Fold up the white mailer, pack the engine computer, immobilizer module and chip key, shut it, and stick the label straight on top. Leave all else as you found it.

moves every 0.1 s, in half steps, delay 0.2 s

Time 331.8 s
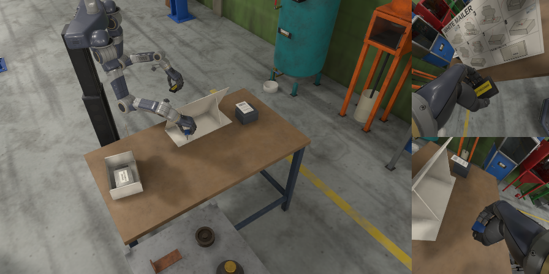C544 R463789570498600509597500523025t515526624i521567626m504565624r488562622l472563610e379765595 L437803686500600500416500554044t515485624i521426625m504426625r487426622l473430609e344771723

R492416551496504500500 L498476502
R485418555494504499500t500521494r500495498 L498456502
R482420552494504499500 L498446502
R482420550494502499500 L498446502
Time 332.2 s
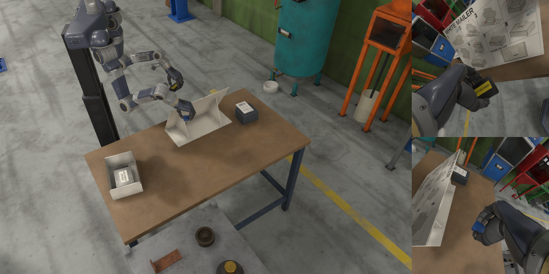C544 R462771580499600505598500520025t515526624i521567626m504565624r488562622l472563610e381764596 L437798686500600500416501554044t515485624i521426625m504426625r487426622l473430609e345771722

R482418550494502499500e524486485 L498446502
R482424546496504500500e528482483 L498450502
R488454529e522488489 L498468500
R495484511500500500500 L498488500
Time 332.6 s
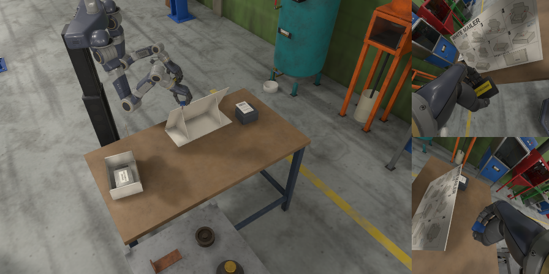C544 R458754590500600500599500517025t515526624i521567626m504565624r487562622l472563610e386762594 L437787686501600500416501554044t515485624i521426625m504426625r487426622l473430609e350770722

hold
hold
L496500502
hold
